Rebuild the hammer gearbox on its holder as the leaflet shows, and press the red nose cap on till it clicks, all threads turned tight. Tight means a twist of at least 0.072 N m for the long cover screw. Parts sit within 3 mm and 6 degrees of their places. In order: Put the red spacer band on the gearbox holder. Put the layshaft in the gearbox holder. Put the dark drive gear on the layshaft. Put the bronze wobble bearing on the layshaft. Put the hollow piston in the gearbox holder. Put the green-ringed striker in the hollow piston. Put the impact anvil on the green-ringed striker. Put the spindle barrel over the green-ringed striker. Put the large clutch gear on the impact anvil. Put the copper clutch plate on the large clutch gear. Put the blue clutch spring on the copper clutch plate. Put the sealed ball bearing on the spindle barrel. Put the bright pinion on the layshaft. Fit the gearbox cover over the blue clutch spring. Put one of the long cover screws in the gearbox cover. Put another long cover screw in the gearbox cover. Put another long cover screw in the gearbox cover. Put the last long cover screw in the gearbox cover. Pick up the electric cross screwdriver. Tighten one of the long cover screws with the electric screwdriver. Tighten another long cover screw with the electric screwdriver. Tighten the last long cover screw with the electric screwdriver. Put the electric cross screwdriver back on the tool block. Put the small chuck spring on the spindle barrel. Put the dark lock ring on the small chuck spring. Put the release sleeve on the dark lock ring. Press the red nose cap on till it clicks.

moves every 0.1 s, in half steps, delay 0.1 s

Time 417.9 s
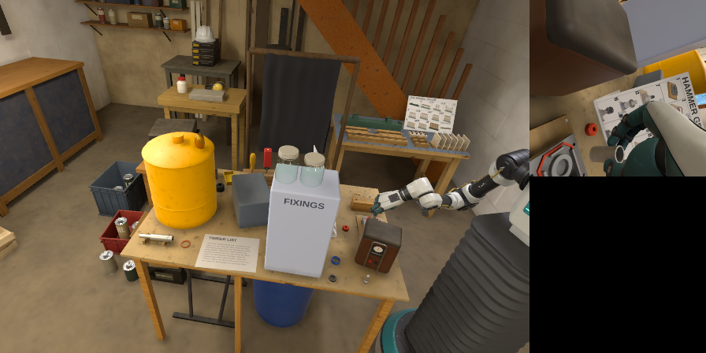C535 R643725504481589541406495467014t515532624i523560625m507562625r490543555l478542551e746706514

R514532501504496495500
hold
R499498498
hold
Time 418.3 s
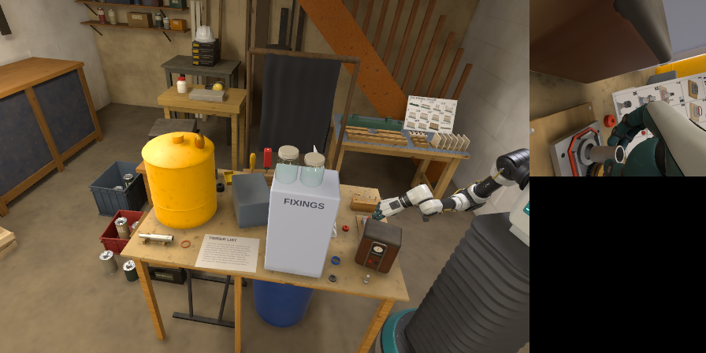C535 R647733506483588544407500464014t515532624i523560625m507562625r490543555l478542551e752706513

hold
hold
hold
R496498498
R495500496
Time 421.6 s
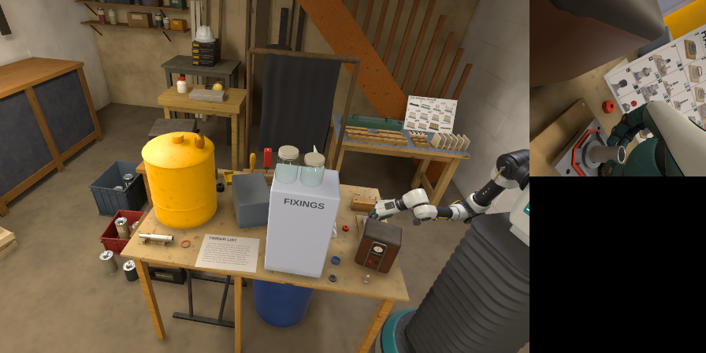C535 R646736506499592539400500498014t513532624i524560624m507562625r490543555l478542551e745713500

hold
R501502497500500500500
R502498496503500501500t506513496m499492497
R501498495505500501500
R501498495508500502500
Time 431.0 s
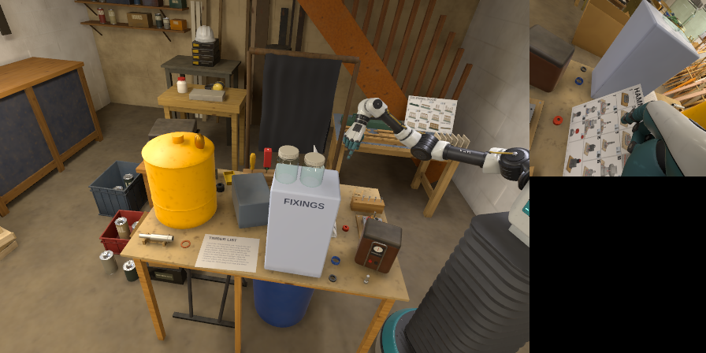C535 R615673554500600500442500418072t515488623i515606624m506543574r490540566l479539559e690654539

B493491507
B492489508
B490487510
B489485511
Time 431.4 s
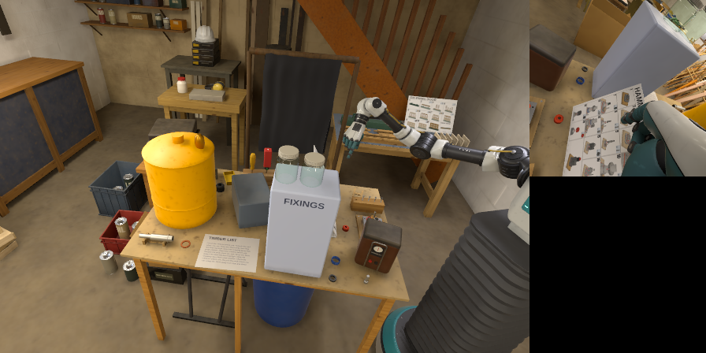C535 R615673556500600500444500417072t515488623i515606624m506543574r490540566l479539559e690654542

B488483512
B487482514
B485480516
B484478516
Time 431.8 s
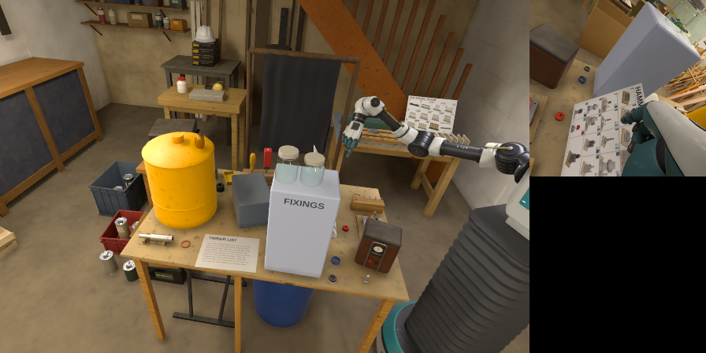C535 R614673559500600500447500415072t515488623i515606624m506543574r490540566l479539559e690654548

B483477518
B481476519
B480474520
B480472521
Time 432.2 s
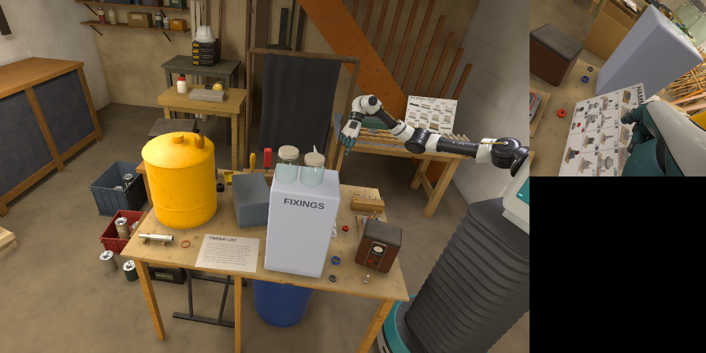C535 R613673562500600500451500413072t515488623i515606624m506543574r490540566l479539559e689654555

B479471522
B478470523
B477468524
B477468524
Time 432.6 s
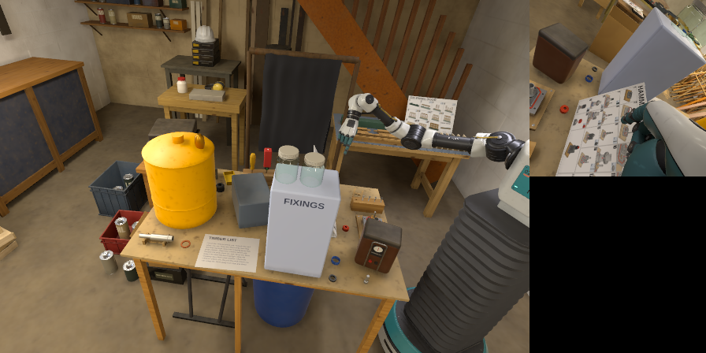C535 R611673567500600500457500410072t515488623i515606624m506543574r490540566l479539559e688654565

B475467525
B475466526
B475465526
B474465527
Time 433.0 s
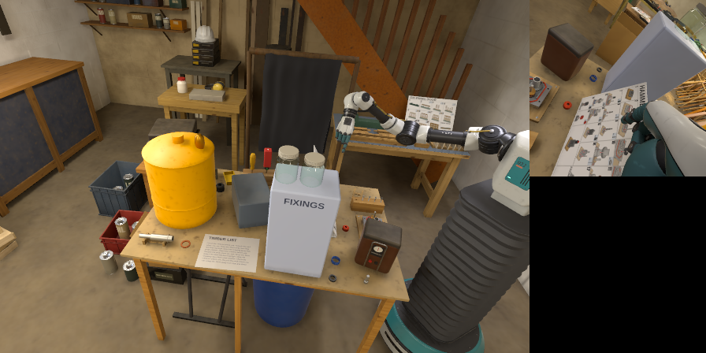C535 R609673572500600500464500407072t515488623i515606624m506543574r490540566l479539559e685654576

B474464527
B474464527
B474463528
B473463528
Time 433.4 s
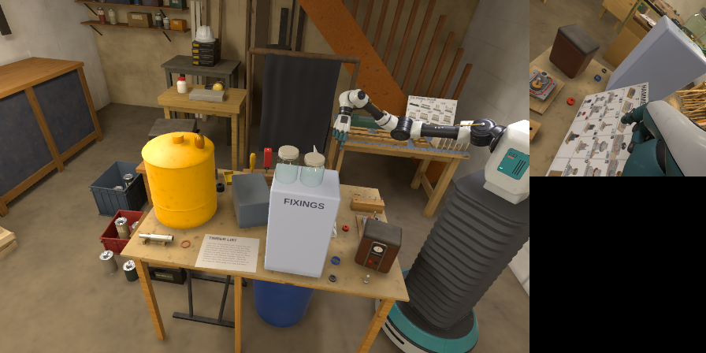C535 R606673577500600500472500404072t515488623i515606624m506543574r490540566l479539559e682654587

B473464527
B473464528
B473463528
B474463528
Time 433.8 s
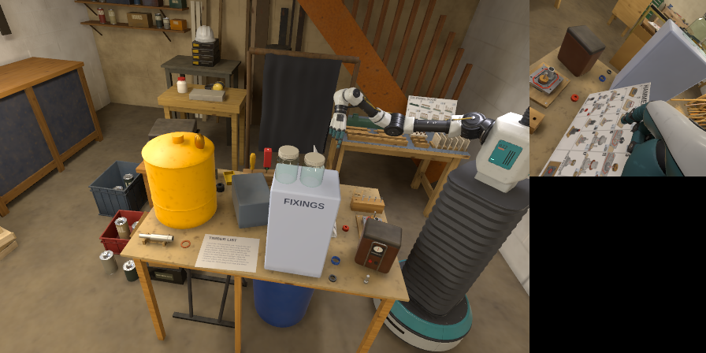C535 R602673582500600500480500402072t515488623i515606624m506543574r490540566l479539559e677654599

B474464527
B474464527
B475465526
B475466526
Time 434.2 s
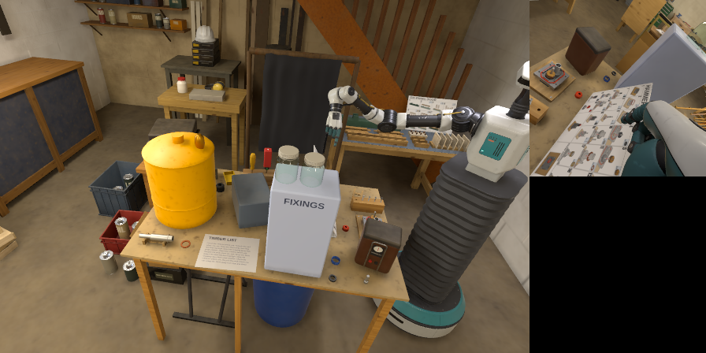C535 R598673587500600500488500401072t515488623i515606624m506543574r490540566l479539559e672654610

B476467525
B476467525
B477469524
B477470524
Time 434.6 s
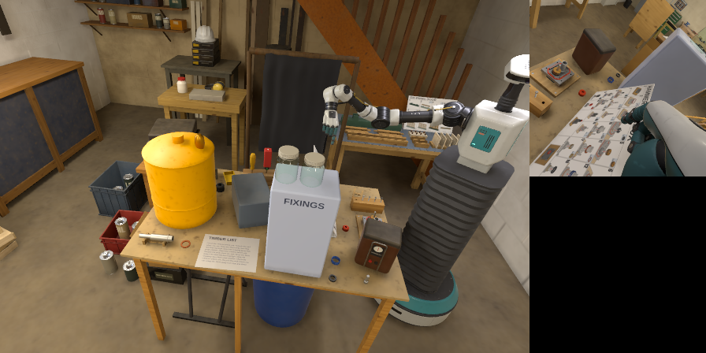C535 R594673591500600500496500400072t515488623i515606624m506543574r490540566l479539559e666654619

B479471522
B480472521
B481474520
B481475519
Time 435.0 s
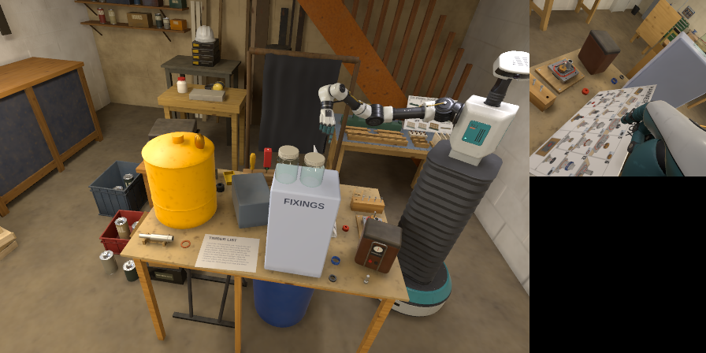C535 R590673594500600500503500400072t515488623i515606624m506543574r490540566l479539559e660654627

B482476518
B483478517
B485480516
B486481514
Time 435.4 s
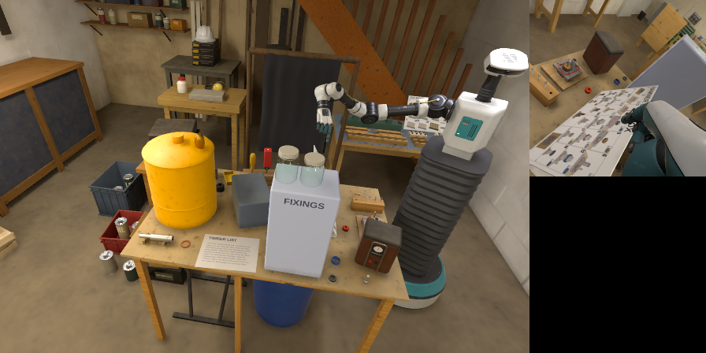C535 R587673597500600500508500400072t515488623i515606624m506543574r490540566l479539559e655654634

B487483513
B489485512
B490486511
B492488509
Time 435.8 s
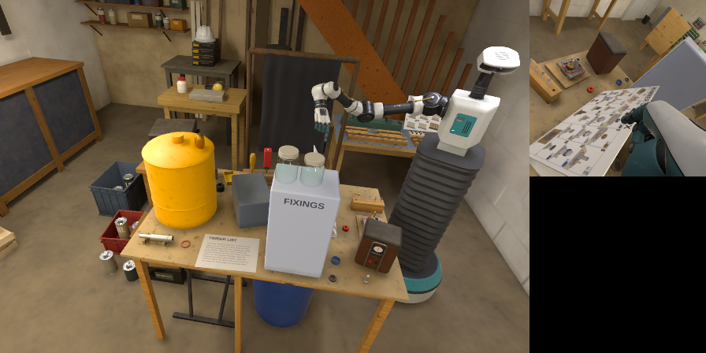C535 R585673599500600500512500401072t515488623i515606624m506543574r490540566l479539559e651654638

B493490507
B494492506
B495495504
B497497503
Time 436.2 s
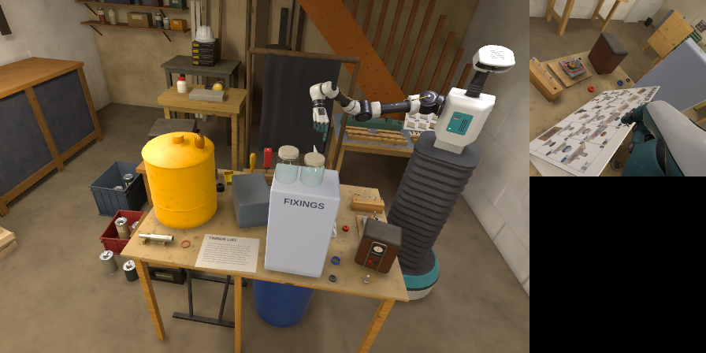C535 R583673600500600500515500401072t515488623i515606624m506543574r490540566l479539559e648654641

hold
B499498501
B498494503
B496490507
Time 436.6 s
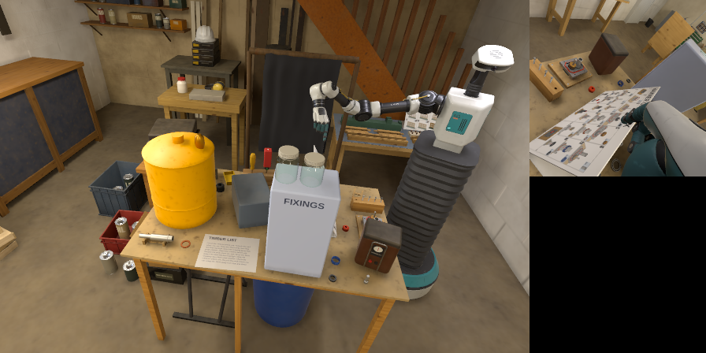C535 R583673600500600500515500401072t515488623i515606624m506543574r490540566l479539559e648654641

B494485511
B492481514
B490476516
B488473518
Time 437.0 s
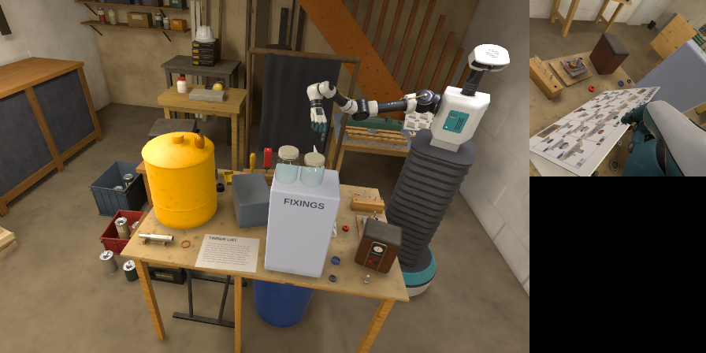C535 R580673600500600500518500402072t515488623i515606624m506543574r490540566l479539559e643653643

B487470521
B487467523
B486464525
B485462526
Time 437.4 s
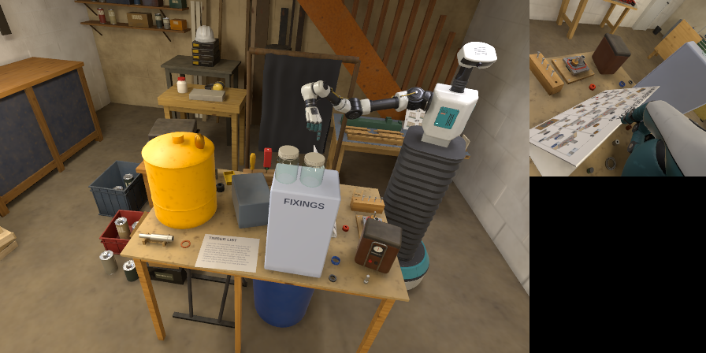C535 R573673600500600500524500403072t515488623i515606624m506543574r490540566l479539559e634654647

B484462526
B484461527
B484461527
B485462526
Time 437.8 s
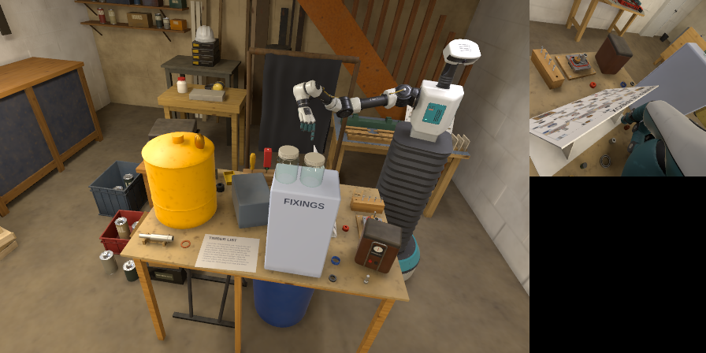C535 R564673600500600500532500405072t515488623i515606624m506543574r490540566l479539559e621654651

B486464525
B486467523
B487470521
B489473519
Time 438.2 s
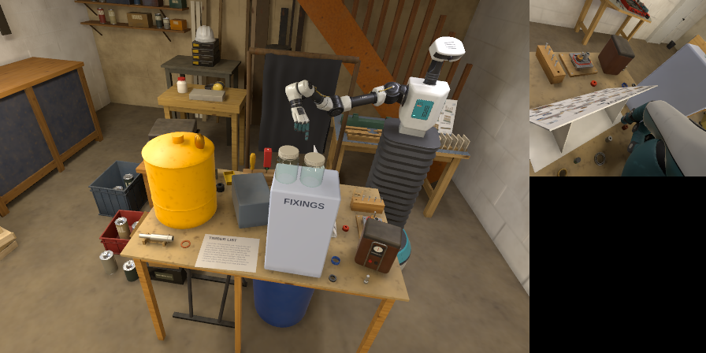C535 R556673599500600500539500408072t515488623i515606624m506543574r490540566l479539559e609654655

B490476517
B492480513
B494485510
B496490507
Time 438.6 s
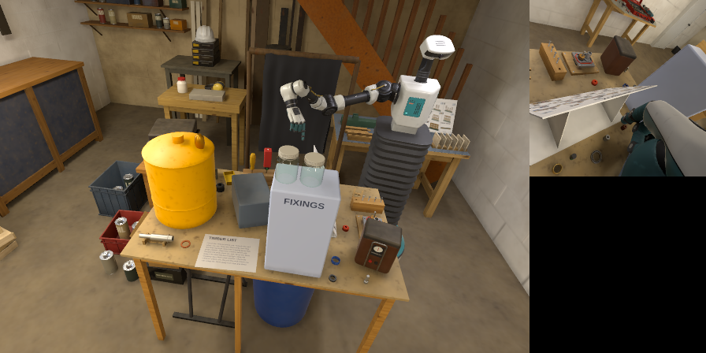C535 R551673598500600500543500410072t515488623i515606624m506543574r490540566l479539559e601654656

B497495504
hold
hold
hold
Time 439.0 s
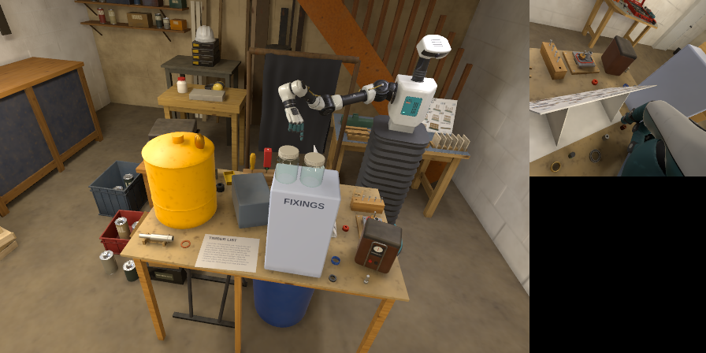C535 R549673597500600500545500411072t515488623i515606624m506543574r490540566l479539559e598654657

hold
hold
R504500502
R505506501e499510498
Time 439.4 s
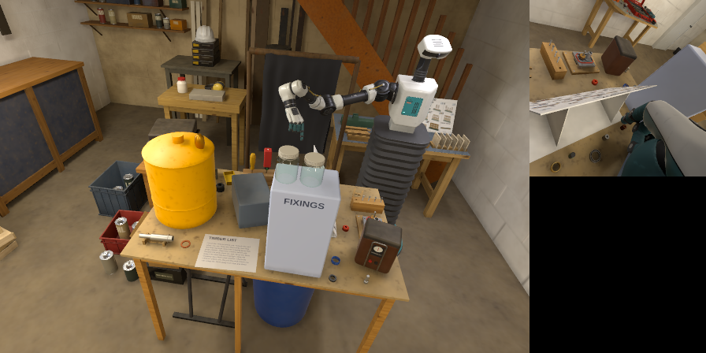C535 R549673597500600500544500410072t515488623i515606624m506543574r490540566l479539559e598654656

R505518501e499522498
R505532501e498534497
R504540502e497540499
R503548501e498546501
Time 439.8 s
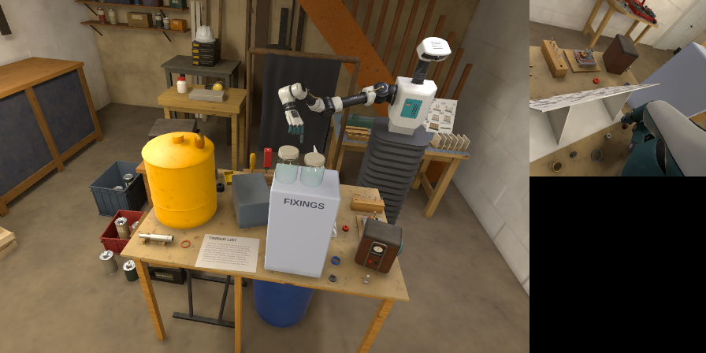C535 R550677597500600500545500411072t515488623i515606624m506543574r490540566l479539559e598658657

R503550501e498548504
R505542501500500500500e497544502
R505538501e496542500
R504538502e496542500
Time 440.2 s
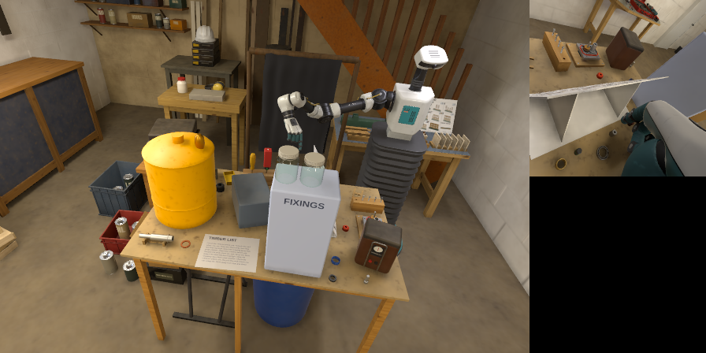C535 R549688597500600500545500410072t515488623i515606624m506543574r490540566l479539559e598668658

R504540502e497544502
R504544502e496544505
R504542502e495542503
R504538502e495540503
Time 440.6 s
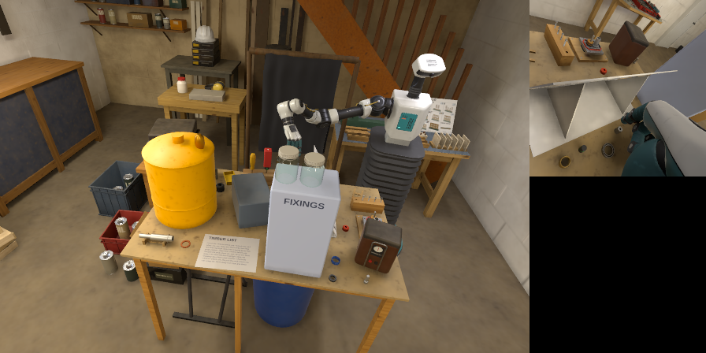C535 R549698597500600500544500410072t515488623i515606624m506543574r490540566l479539559e597677659

R504538502e495542503
R505540501500500500500e495542503
R505538501e496540505
R504538502e495538508
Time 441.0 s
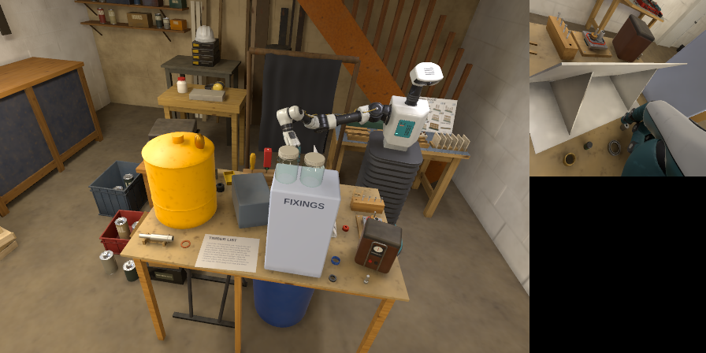C535 R549707597500600500545500411072t515488623i515606624m506543574r490540566l479539559e596686661

R504540502e495538508
R504538502e495538508
R504536502e493536509
R505534504e494534510
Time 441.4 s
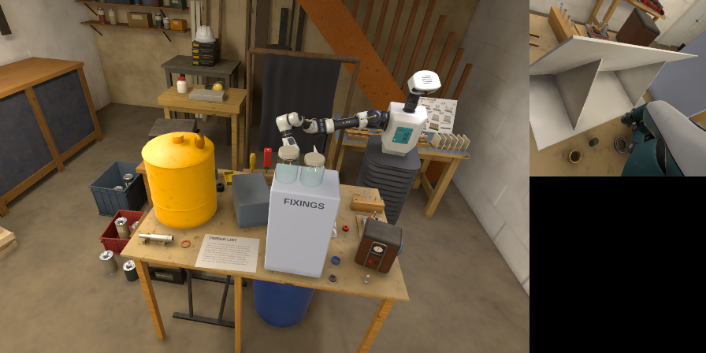C535 R549716597500600500545500410072t515488623i515606624m506543574r490540566l479539559e595694663

R505528504e493532509
R504518502e494524506
R504506502498500501500e497512502
hold
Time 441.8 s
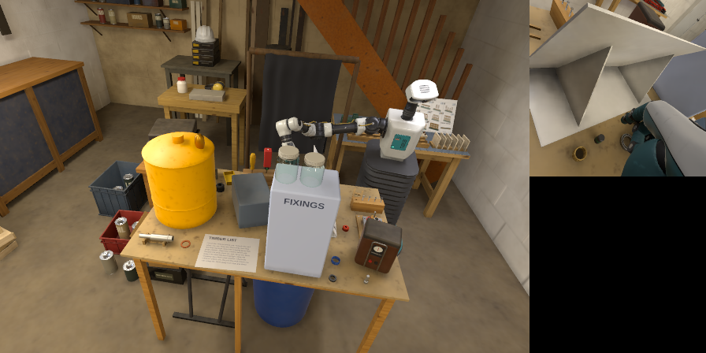C535 R550723597500600500545500410072t515488623i515606624m506543574r490540566l479539559e593700666

R505496504
hold
hold
R503504498t500502501i500499501
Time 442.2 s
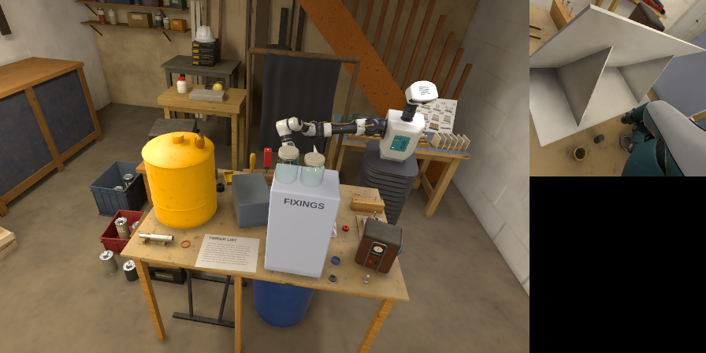C535 R550722597500600500545500411072t515488623i515606624m506543574r490540566l479539559e593700667

R507514489t501517502i500488502
R511528475500502500500
R513548460i500485501
R516562449500502500500t500508499i500488500
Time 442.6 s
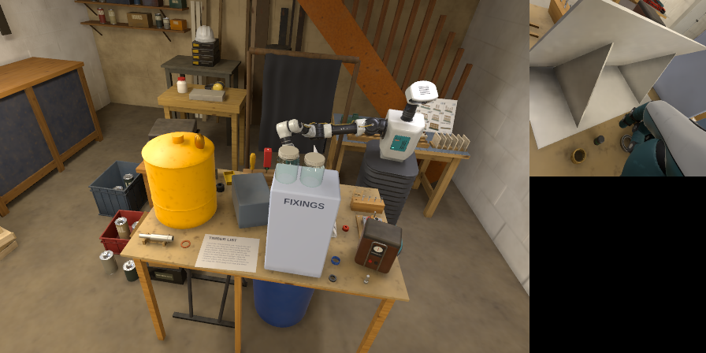C535 R550726595500600500544500410053t515501625i515596625m506543574r490540566l479539559e593702665

R517568443500504500500t499510500i500489500
R518564445500504500500t500512500i500490500
R516552456t500511500i500489500
R512534470t500509500i500488500
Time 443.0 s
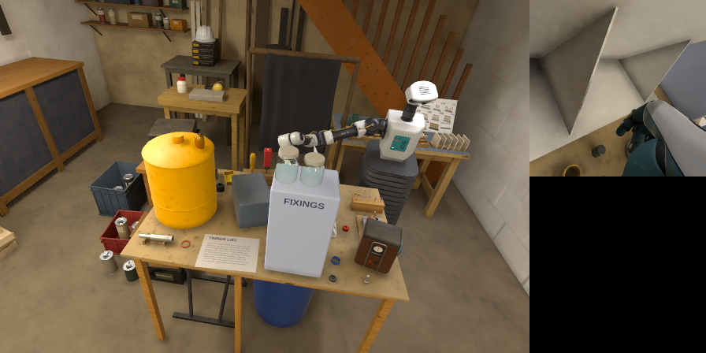C535 R553740583501600500542500409034t515513625i515581626m506543574r490540566l479539559e596713656

R508516486t500508500i500494500
R505504497t500502500i500495500
R503498501500502500500i500498500
Rt500504499i500493499m500500499r500500499
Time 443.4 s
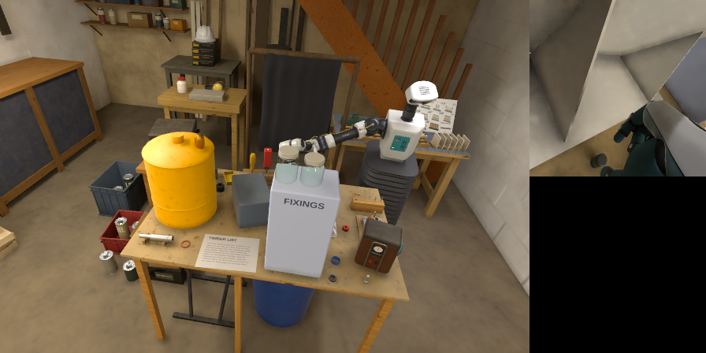C535 R554745579500600500542500409019t515523625i515571626m506543574r490540566l479539559e598717652

Rt500502500i500499500m500501500r499500500
R503504505m500500501r500500501
R502520508499500503500m500500501r500500501
R501532509
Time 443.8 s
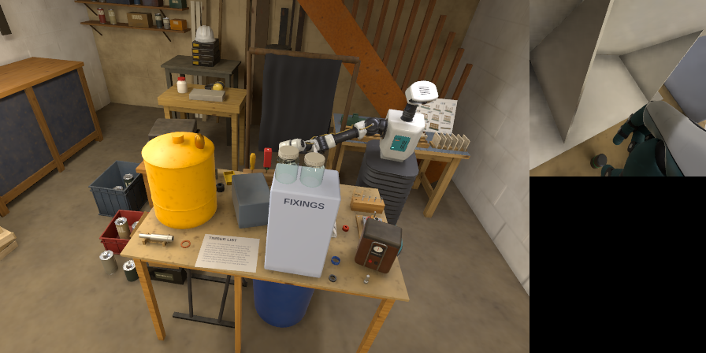C535 R554745579501600500541500409017t515524625i515569626m506544574r490540566l479539559e598717652

R501532506
R504522502
R504510502
R504500502
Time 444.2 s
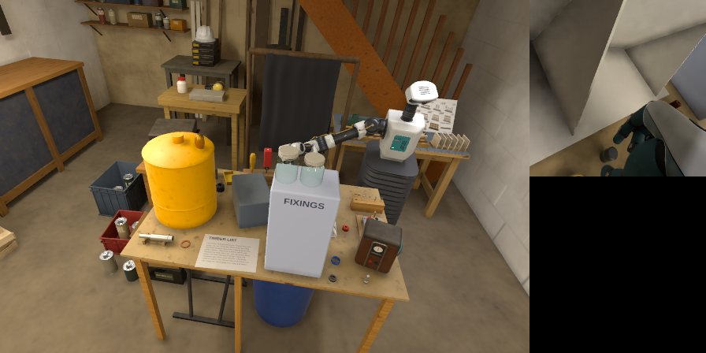C535 R554752580500600500541500409017t515524625i515569626m506543575r490540566l479539559e599719654

hold
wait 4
R501496502
hold
R503496501
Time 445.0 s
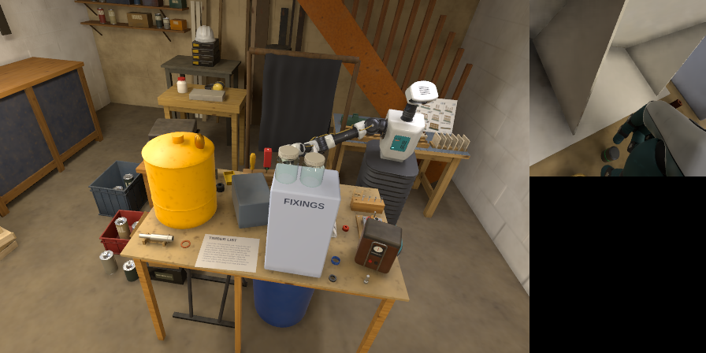C535 R554752580500600500541500409017t515524625i515569626m506543575r490540566l479539559e599719654

hold
hold
Rt500507500i500494500
hold
Rt500506500i500493500
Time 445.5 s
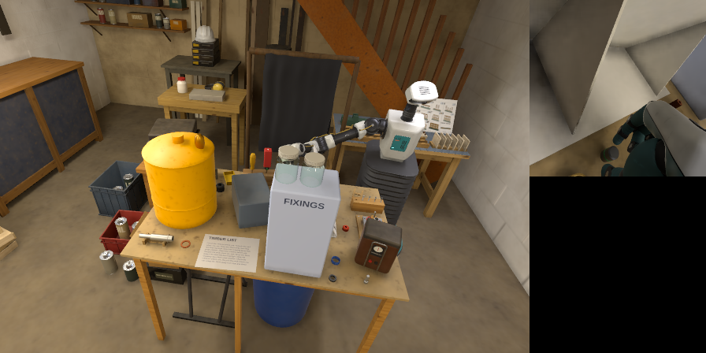C535 R554752580500600500541500409013t515527625i516566626m506543575r490540566l479539559e599719654

Rt500505500i500493500
Rt500505500i501493500
Rt500506499i500496499
Rt500506498i501493498m500500499r500500499
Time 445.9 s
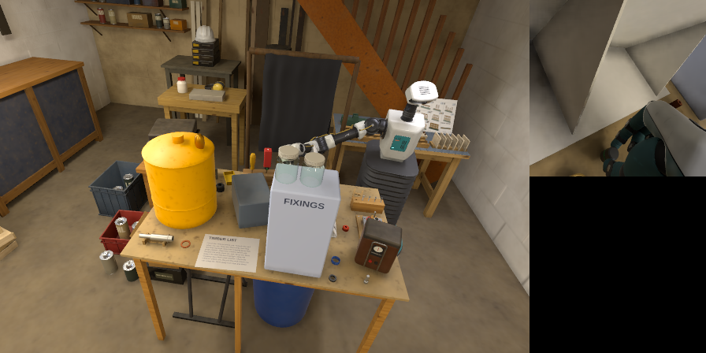C535 R554752579500600500541500409005t515532625i516560627m506543575r490540566l479539559e599719654

Rt501511496i502488495m500500497r500500497l500501498
R504494502t501515495i503483494l500500497
R504486502i502485494m500500497r500500497l501500497
R504476502m500500497r500500497l501500497
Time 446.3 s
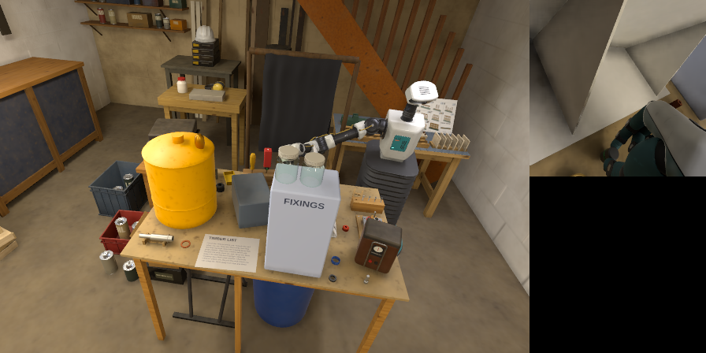C535 R554752580500600500541500409004t515533624i516559626m506544572r490540564l479539557e599719654

R503470501m500500497r500500497
R503472501i502486495m500500497r500500497l500500498
R503482501m500500497r500500497l500500498
hold
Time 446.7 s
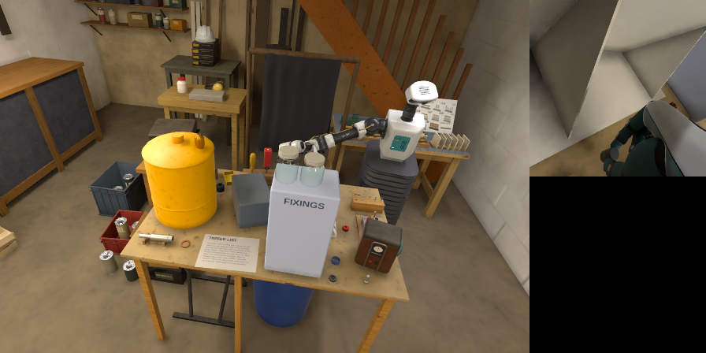C535 R554747579500600500541500409004t515532625i516559625m506544568r490540560l479539554e598717653

Rt502515495m500500497r500501497l500501498
hold
R504496502m500500497
R504484502
